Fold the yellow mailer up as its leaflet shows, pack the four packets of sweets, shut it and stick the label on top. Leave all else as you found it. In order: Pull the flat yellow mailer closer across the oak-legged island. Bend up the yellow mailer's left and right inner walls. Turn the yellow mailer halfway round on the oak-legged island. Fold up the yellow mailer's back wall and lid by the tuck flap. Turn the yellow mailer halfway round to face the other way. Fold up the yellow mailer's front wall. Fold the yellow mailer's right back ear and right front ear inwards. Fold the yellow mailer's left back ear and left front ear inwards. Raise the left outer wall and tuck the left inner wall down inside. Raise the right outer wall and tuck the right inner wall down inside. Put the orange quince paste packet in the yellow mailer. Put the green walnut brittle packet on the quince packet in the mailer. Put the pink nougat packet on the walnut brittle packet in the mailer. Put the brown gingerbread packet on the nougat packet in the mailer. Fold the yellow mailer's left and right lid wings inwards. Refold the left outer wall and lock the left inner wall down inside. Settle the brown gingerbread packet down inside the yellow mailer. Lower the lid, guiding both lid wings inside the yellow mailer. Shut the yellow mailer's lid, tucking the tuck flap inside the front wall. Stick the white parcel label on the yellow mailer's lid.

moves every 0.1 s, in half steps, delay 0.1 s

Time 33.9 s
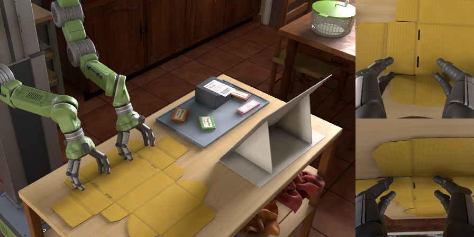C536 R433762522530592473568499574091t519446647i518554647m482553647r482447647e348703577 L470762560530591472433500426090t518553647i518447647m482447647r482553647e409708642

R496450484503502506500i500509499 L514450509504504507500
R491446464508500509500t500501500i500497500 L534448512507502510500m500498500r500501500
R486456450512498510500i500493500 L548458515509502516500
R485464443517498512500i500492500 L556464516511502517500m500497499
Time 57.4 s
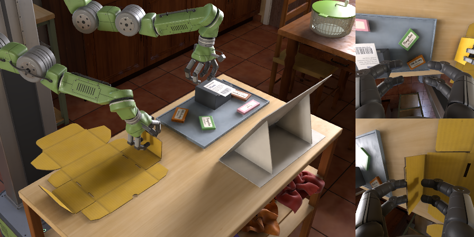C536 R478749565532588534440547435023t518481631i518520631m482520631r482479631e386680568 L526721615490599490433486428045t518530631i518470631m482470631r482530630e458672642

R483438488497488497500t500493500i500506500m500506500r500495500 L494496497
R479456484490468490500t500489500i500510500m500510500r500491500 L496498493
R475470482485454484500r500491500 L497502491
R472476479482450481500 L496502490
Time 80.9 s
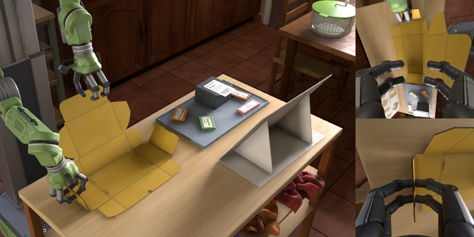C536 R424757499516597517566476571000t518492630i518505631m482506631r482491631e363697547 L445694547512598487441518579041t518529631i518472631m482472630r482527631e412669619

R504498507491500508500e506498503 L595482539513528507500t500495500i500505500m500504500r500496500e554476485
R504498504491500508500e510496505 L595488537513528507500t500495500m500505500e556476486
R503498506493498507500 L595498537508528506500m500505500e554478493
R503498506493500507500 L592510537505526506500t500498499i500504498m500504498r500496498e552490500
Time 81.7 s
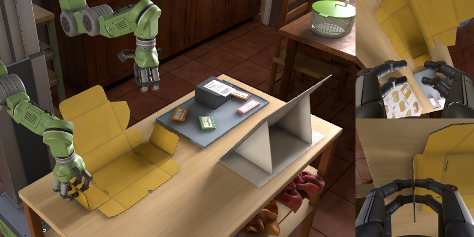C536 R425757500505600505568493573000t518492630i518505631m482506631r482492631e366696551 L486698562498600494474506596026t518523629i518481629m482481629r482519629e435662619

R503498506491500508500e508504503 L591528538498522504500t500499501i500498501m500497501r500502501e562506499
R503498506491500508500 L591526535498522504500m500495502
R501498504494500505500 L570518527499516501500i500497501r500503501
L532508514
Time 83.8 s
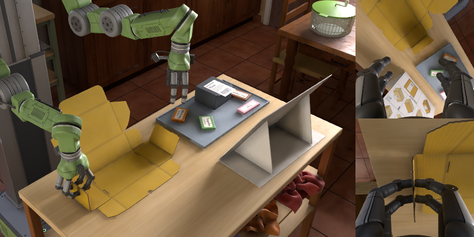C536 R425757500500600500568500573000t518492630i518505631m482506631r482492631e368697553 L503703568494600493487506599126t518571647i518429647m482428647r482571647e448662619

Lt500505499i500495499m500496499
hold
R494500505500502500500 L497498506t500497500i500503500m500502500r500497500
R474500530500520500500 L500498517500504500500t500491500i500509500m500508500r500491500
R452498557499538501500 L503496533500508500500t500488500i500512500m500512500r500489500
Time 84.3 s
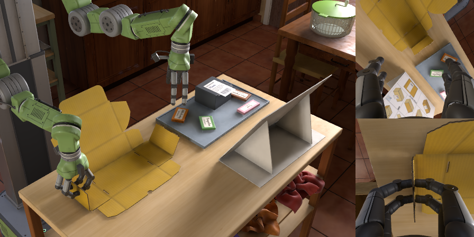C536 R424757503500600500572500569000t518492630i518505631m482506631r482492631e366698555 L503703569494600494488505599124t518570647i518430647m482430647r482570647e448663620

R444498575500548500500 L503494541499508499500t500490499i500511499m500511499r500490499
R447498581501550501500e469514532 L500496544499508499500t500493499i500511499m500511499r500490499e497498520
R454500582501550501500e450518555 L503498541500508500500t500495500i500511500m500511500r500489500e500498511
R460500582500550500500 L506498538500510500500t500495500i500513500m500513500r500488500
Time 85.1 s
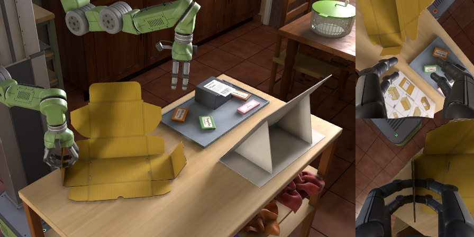C536 R407757537500600499600500503000t518492630i518505631m482506631r482492631e342704579 L506703586493600493501507600074t518550647i518460646m482459646r482542647e447664629

R497500590501550501500 L503496538500508497500t500491500i500512500m500512500r500488500
R505500589500550500500 L503496538499508499500t500491500i500512500m500512500r500488500
R510500587501550499500 L505498540500508500500t500490500i500512500m500512500r500488500
R517500585503550500500 L505498540500510500500t500488500i500512500m500512500r500488500
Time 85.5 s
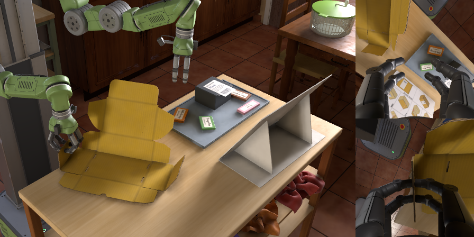C536 R409757558500600499593500463000t518492630i518505631m482506631r482492631e336701584 L507702596494600493508507599045t518536647i518476646m482475646r482526647e446665633

R526500583503550500500 L503498538500510500500t500488500i500512500m500512500r500488500
R533500579501550499500 L503498538500508500500t500488500i500505500m500505500r500495500
R539500573501550499500 L505498540500508500500t500488500i500505500m500505500r500494500
R543498569503550500500 L505498540500508500500t500488500
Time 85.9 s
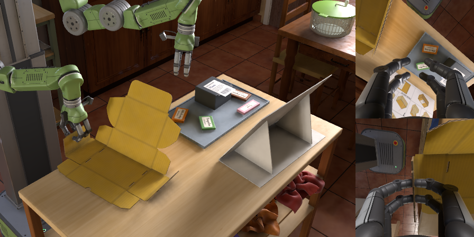C536 R416757575500600499573500431000t518492630i518505631m482506631r482492631e339699585 L508702604494600493515508599021t518521647i518484647m482484647r482517647e445665637

R551498565503550500500 L505496540500508500500t500495498i500510497m500510497r500490497
R555498558503550500500 L503498538501510499500t500498500i500501500m500501500r500498500
R559498548504550502500e532494502 L503502538500512500500t500498499i500502499m500502499r500497499e497496517
R563498540507550502500 L503506535499516499500t500490497i500510496m500510496r500489496e498498516
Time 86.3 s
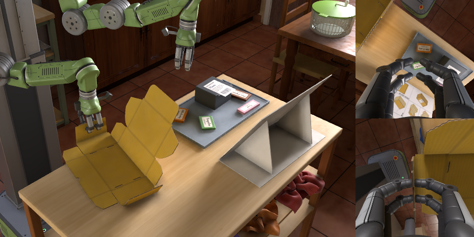C536 R427757585499600501547501411000t518492630i518505631m482506631r482492631e350696586 L510702612494600493522508597013t518517646i518488646m482488646r482512646e445664641

R566498532508550503500 L501512533499518499500t500499501i500498501m500498501r500502501e500510514
R567498525508550500500 L499516528497520500500t500499500i500501500m500501500r500499500e497514514
R566500517510550499500 L499520525497522500500t500503502i500493503m500493503r500507503e498512513
R568498510510548499500 L498520524497522500500r500504501
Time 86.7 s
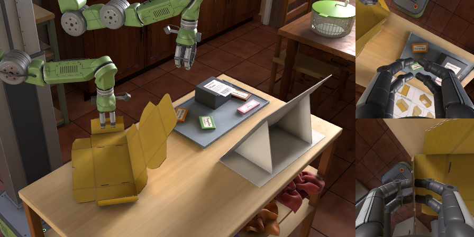C536 R444757592499600508506509401000t518492630i518505631m482506631r482492631e365693586 L510707619493599492538510592009t518514646i518489646m482488646r482511646e444667644

R566498503510548499500 L497518523497520500500i500496501r500504501
R567498495510550496500 L499518523497522500500e497508511
R563498488510550496500 L499520523499522499500
R561498480509548495500 L499520523497520500500
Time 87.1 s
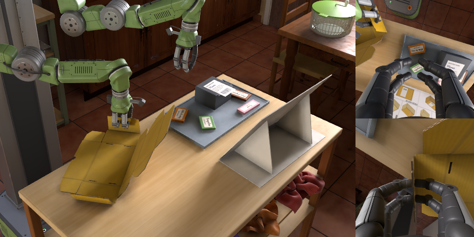C536 R457757591503599514475515404000t518492630i518505631m482506631r482492631e378689585 L511711623492599491550511586012t518514647i518486646m482486647r482514647e444669647

R557500473509548495500 L498520521497520500500e498510510
R556500469509550495500 L497520523496522498500
R551500463507550493500 L498518524496522498500
R545500463506546492500t500509495i500485490m500483488r500519486 L498516521497520500500e501506510
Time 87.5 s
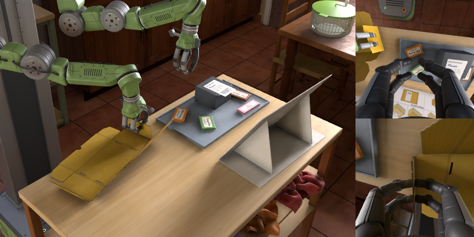C536 R470757585511598518443521421000t518492630i518505631m482506631r482492631e386685581 L511715628491599490563514576012t518514647i518486646m482486647r482514647e443672649

R526500472504528493500t500503498i500494497m500493496r500507496 L498510513500512500500
R507498487502510496500t500499500i500501500m500500501r500500501
R497500497t500499500m500501500r500499500 L496498501
Rt500498500i500502500m500502500r500498500
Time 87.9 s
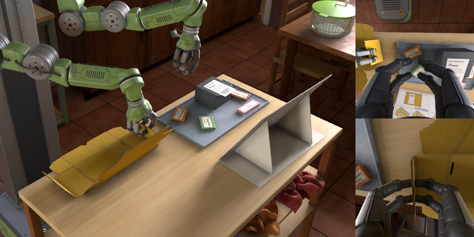C536 R474757582516597518434524429001t518490631i518507631m482507631r482490632e387685580 L511717630490599490567514572012t518514647i518486646m482486647r482514647e443672650

Rt500498499i500502499m500502499r500498499
Rt500494499i500507499m500507499r500495499
Rt500489501i500513500m500513500r500489499
Rt500491501
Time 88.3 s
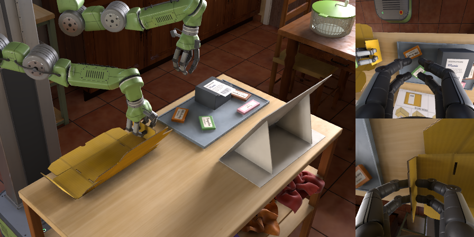C536 R474757582516597518434524429013t518483631i518513630m482513630r482485631e387685580 L511717630490599490567514573012t518514647i518486646m482486647r482514647e443672650

Rt500496500m500507500r500492499
Rt500500499r500498500
Rr500501500
R496494498
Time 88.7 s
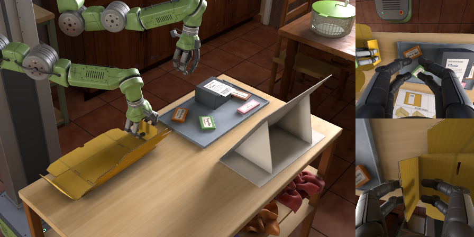C536 R474757582516597518434524429025t518479631i518520631m482520631r482478631e387685580 L511717630490599490567514573012t518514647i518486646m482486647r482514647e443672650

R493474496
R490452493
R488440490
R480442491500498500500t500498500i500503500m500503500r500497500 L496498498
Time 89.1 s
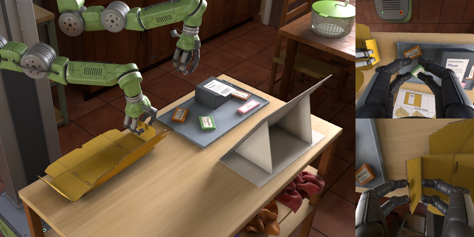C536 R472748580517597518434524429025t518479630i518520631m482520631r482480630e385683579 L511717630490599490567514573012t518514647i518486646m482486647r482514647e443672650

R456452495490480495500t500492501i500508500m500509500r500492500 L490500490
R429462498479460492500t500489502i500510500m500511500r500490500 L486502483
R412468500475452491500r500492500 L484504477
R409468500475450491500t500496500 L480504473499500499500
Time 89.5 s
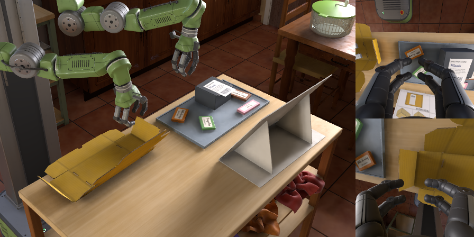C536 R458739580520598508458516411045t518469632i518530631m482530631r482470631e371685582 L509718626490599490567514573012t518514647i518486646m482486647r482514647e442673649

R410476497475450494500 L470512457
R408484493473450495500t500500499 L462518442496500498500
R404496486473450498500 L454526434494500500500
R402506480472450499500 L448528431492500500500
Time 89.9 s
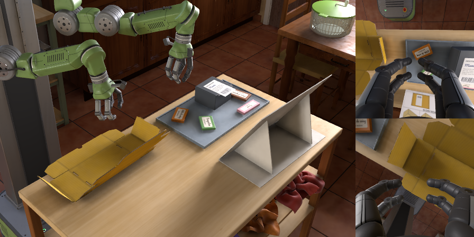C536 R441736578523597498489501401046t518468631i518531631m482531631r482469631e350690585 L502722615490599488567515572012t518514647i518486646m482486647r482514647e436676646

R399512477472450499500 L447530429492500500500
R400516476472452499500 L445530428492500500500
R412524471470452503500 L440528422490500501500
R427530464470452506500 L437524416491500503500
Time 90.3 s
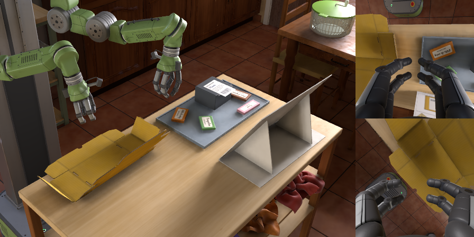C536 R419740571527595486529478407046t518469631i518531631m482531631r482469631e329694586 L489729596490598481567520571012t518514647i518486646m482486647r482514647e429682643

R449530463474460505500 L436522412494500503500
R466528467479468504500 L435520410496502504500
R475524471483474505500 L432516410
R478522474483476505500 L432516410496500504500
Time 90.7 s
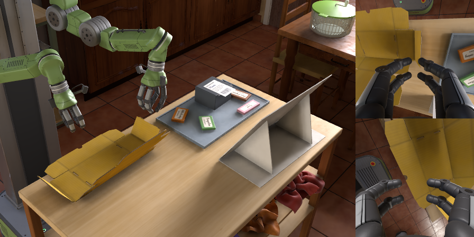C536 R412746563528593478550466420046t518469631i518531631m482531631r482469631e319697588 L475733577488597480567523570012t518514647i518486646m482486647r482514647e424684639

R478522477484476504500 L430516409
R478522477484478504500 L432514410496500504500
R479520475483478502500 L430514409496500504500
R482518478486478502500 L437514416496500504500
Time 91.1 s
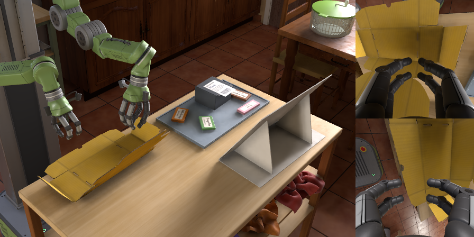C536 R409750559530592473562460433046t518469631i518531631m482531631r482469631e314699589 L462737559486596478567526570012t518514647i518486646m482486647r482514647e421685632

R488512487490486501500 L460508449
Re499530501 L485502481e499512493
Re504528499
Re504520499 L501498504e501502499
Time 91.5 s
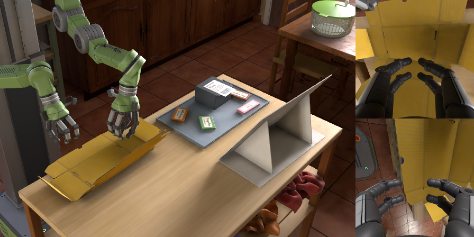C536 R407752557531591471567458439046t518469631i518531631m482531631r482469631e312701590 L457738552485596477566527570012t518514647i518486646m482486647r482514647e421686628

Re503508500 Le501500501
hold
hold
R495518494 L494528497
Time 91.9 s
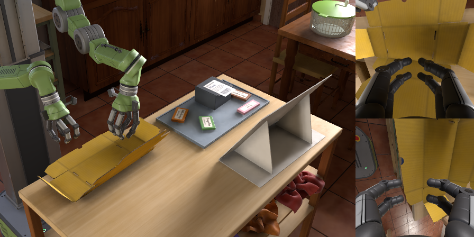C536 R407752557531591471567458439046t518469631i518531631m482531631r482469631e312702590 L457738552485596477566527569012t518514647i518486646m482486647r482514647e421686629

R492536488500498500500 L493556493500498500500
R490544487 L492568491
R492544488500498500500 L492566491499496499500
R492544488500498500500 L492568494
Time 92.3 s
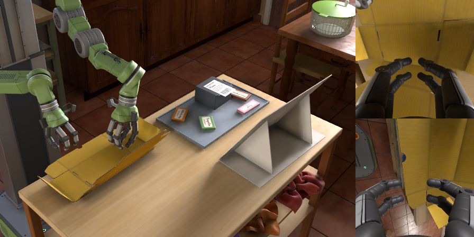C536 R406760554531591472567458439046t518469631i518531631m482531631r482469631e312704591 L455751550485596477565527571012t518514647i518486646m482486647r482514647e420691628

R490542487500498500500 L492562494
R495536491 L494544497499498499500
R502528496 L497526500
R510518493 L499516501
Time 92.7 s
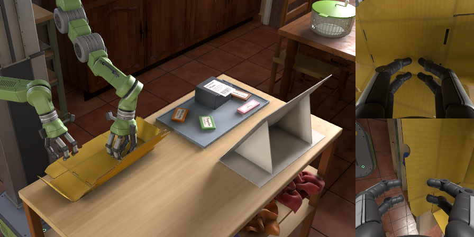C536 R405769552531591472568458440046t518469631i518531631m482531631r482469631e312706592 L454761549486596476565527571012t518514647i518486646m482486647r482514647e420695628

R519508485 L499514501500500500500
R520502481 L499514501
R519496482 L500514503
R513482490505498506500 L497514503
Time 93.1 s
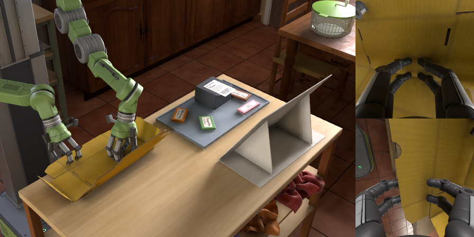C536 R409769548531591473568459440046t518469631i518531631m482531631r482469631e317707591 L455764549486596476565527571009t519511645i518486646m482486647r482514647e420696627

R506470495511500512500 Lt500504502
R506462495514500515500
R510462493515500516500t500501499 Lt499505503
R516458488514500515500 L496512501t499506503
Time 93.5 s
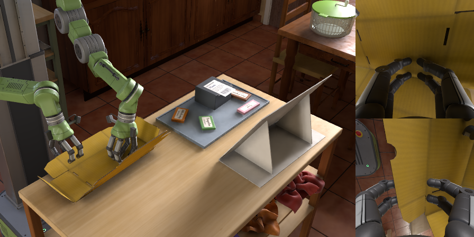C536 R410764547522596481572471437047t518468632i518531631m482531631r482468631e325706589 L455763549486596477565527571009t519510644i518486646m482486647r482514647e420695627

R523454484511500514500t500502499i500497499m500497499r500503499 Lt499507504
R529458478511500514500t500506498i500491497m500492497r500509497 Lt499509504
R533464474512500513500t500510497i500486495m500486495r500515495 Lt499510505
R538470470511502512500t500515495i500481492m500481492r500521491 Lt500511505
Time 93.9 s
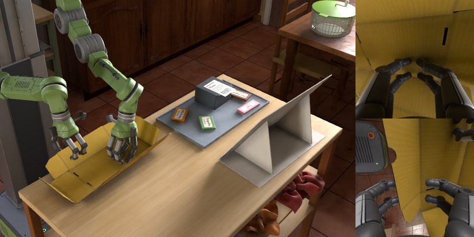C536 R415756543513599489574483435036t518471631i518523628m482524628r482473630e338703583 L455763549486596476565527571008t518510645i518486646m482486647r482514647e420695627

R540478470508502509500t500513495i500484493m500484493r500519492 Lt500512505
R539488469t500513495i500486495m500486495r500516493 Lt501513505
R538494470500500500500t500508498i500494500m500494500r500507499 Lt501513504
R536504471497500497500t500504501i500499504m500499504r500500504 Lt502514504
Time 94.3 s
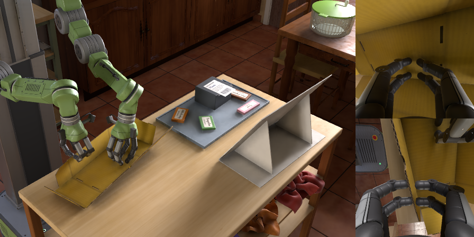C536 R423754536509599492575488435006t518484627i518506622m482509623r482490624e349700577 L455763548486596476565528571009t517511646i518486646m482486647r482514647e420695627

R528510477t500502501m500500503r500498504 Lt502514504
R496504501t500501500i500501500m500499499r500499500 Lt502514504
R465490527501502501500t500503499i500497496m500495496r500503496 Lt501514504
R458468534503502503500t500501499i500498496m500496496r500503496e467496520 Lt501515505
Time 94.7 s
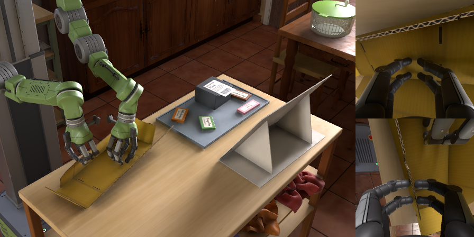C536 R422753537509599493575488435005t518484628i518506623m482508624r482490624e349700577 L455763548486596476564528571011t519512646i518486646m482486647r482514647e420695627

R468446525t500503500i500497498m500496498r500503498e480488511 Lt501515505
R476440501503500503500t500501500i500499499m500498498r500501499e494484500 Lt501515504
R477450475506500503500t500494502i500511504m500509503r500492503e503480489 Le497504503
R476468451508500500500t500491502i500515507m500513506r500488505 Lt500515504
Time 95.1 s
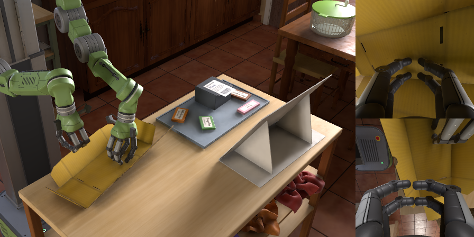C536 R417742536508599494575490434005t518484628i518506622m482508623r482490624e347697577 L455763548486596476564528571011t519513646i518486646m482486647r482514647e420695627

R472486436511500500500t500493502i500515507m500514507r500488506
R472494430511500500500t500497502i500510505m500509505r500492504
R472496430508500500500m500505503
R471498431508500500500r500498501
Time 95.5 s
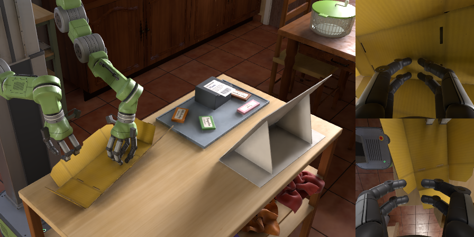C536 R411741522509600502575495434028t518477631i518521630m482521630r482479630e349694570 L455763548486596476564528571011t519513646i518486646m482486647r482514647e420695627

R471496431508500500500i500502501
R472496430508500500500r500499501
R474496434508500500500m500501500
R484496460
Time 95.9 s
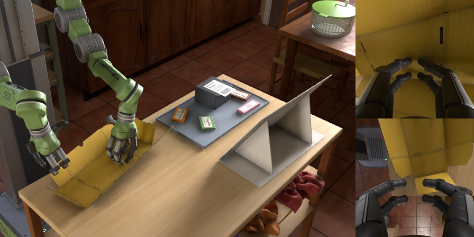C536 R405740507509599510575500434029t518477631i518523630m482522630r482477630e352691560 L455763548486596476564528571011t518513646i518486646m482486647r482514647e420695627

R495496489501500499500
hold
hold
hold
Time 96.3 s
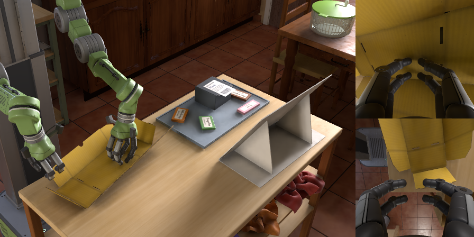C536 R404740505509599511575500434029t518477631i518523631m482523630r482477631e352690559 L455763548486596476564528571012t518513646i518486646m482486647r482514647e420695627

R501500501
R506500521494496500500t500494499i500505500m500505500r500495500
R513500557486490497500t500492499i500508500m500508500r500492500 L497514508501500501500
R517500585480488494500t500493500e464536575 L498516510503500503500
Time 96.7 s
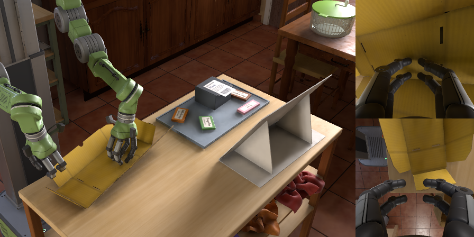C536 R406740512511599505578495438041t518471630i518528631m482528630r482472631e350692564 L455763548485596477564528572012t519514646i518486646m482486647r482514647e420695627

R520498594479486492500 L498516510503500503500
R520500591480486491500r500498500 L498514510503500503500
R520504588482486492500 L497514508503500503500
R519520584486490494500 L497514508503502503500
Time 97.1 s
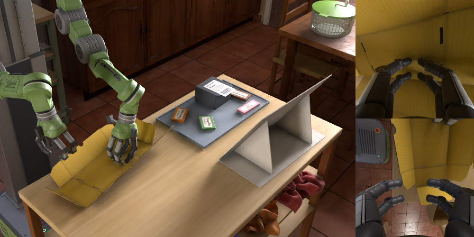C536 R410740529516598492583482446045t518469631i518531631m482531630r482469631e341699579 L455763548483596478563528572012t518513646i518486646m482486647r482514647e422695625

R519540576492494497500 L497514508503502503500
R517560556 L497514508503500503500
R510576531 L497514508504500504500t500514505
R515566507
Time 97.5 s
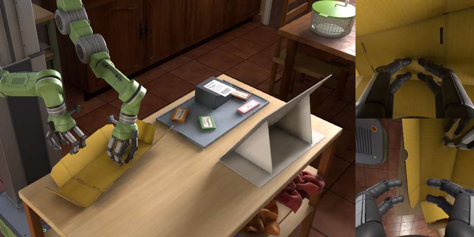C536 R414752541517598489584479449045t518469631i518531631m482531630r482469631e336703584 L455763548481596479563528572012t518514646i518486646m482486647r482514646e423694624

R527534488
R536504480503500503500t500503500i500499500m500499500r500502500 L497516508t501513504
R539486477507500510500t500505499i500495499m500495499r500505499
R539480477508500512500t500498500i500495500m500495500r500501500
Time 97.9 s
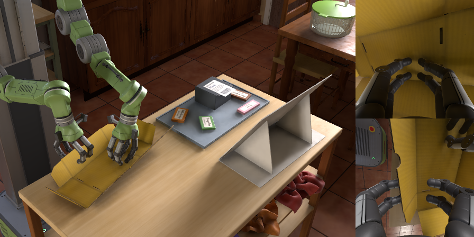C536 R421755537513599492585485449041t518472631i518528630m482528630r482471631e344703579 L455763548481596480563528572012t518514646i518486646m482486647r482514646e423694624

R540482476505500509500i500495500m500495500r500499500
R542490477i500495500m500496500 Lt501513503
R542498477t500508498i500493498m500493498r500510497 Lr500501500
R540506476t500515495i500486493m500486493r500521492
